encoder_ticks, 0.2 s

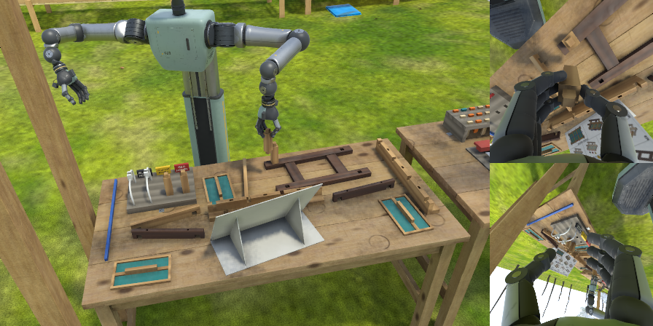R joints 132 95 -118 113 -76 25 -65, 449 -398 380, 28 50 -82, -96 7 -29, 49, tips 0 -34 145, 23 33 146, 0 33 146, -23 33 146. L joints 105 93 -112 116 -84 -3 8, 353 495 233, -1 -1 -100, 26 96 -1, 28, tips 0 20 145, 23 -16 146, 0 -25 148, -23 -17 146. Torso joints 827. Base. Camera 1938 865 1251, -77 -24 -59, -26 96 -6
3555,3131,705,3335,1181,2330,1309,49,0,-34,145,23,33,146,0,33,146,-23,33,146,3247,3103,773,3365,1089,2016,2136,28,0,20,145,23,-16,146,0,-25,148,-23,-17,146,827,0,0,2048

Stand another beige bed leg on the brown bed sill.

3583,3134,679,3336,1177,2328,1307,50,0,-35,145,23,33,146,0,33,146,-23,33,146,3147,3130,873,3358,1091,2015,2126,13,0,15,144,23,-16,146,0,-14,145,-23,-19,147,828,0,0,2048
